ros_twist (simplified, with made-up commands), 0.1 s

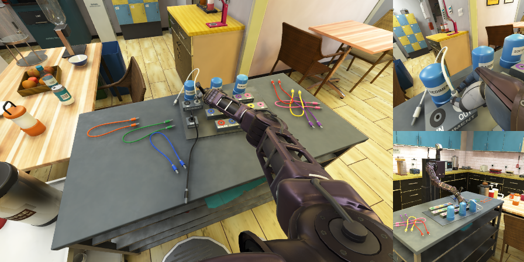R 741 -252 72, 59 49 -64, 61 -79 -5, 1, tips 13 29 104, 13 49 105, 5 38 53, -8 36 47, -18 35 42. Base. Head -20 50. Camera 125 -29 577, 61 -22 -77, -34 -94 0

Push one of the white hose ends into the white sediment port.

twist: {linear: {x: 0.000, y: 0.000, z: 0.000}, angular: {x: 0.00, y: 0.00, z: 0.00}}
gripper: {position: 0.000}
thumb: {thumb_x: -0.012, thumb_y: -0.070, thumb_z: 0.040}
index: {index_x: -0.010, index_y: 0.070, index_z: 0.040}
middle: {middle_x: 0.000, middle_y: 0.000, middle_z: 0.000}
ring: {ring_x: 0.000, ring_y: 0.000, ring_z: 0.000}
little: {little_x: 0.000, little_y: 0.000, little_z: 0.000}
cmd_vel: {linear: {x: 0.000, y: 0.000}, angular: {z: 0.00}}
head: {pan: 0.00, tilt: 0.00}
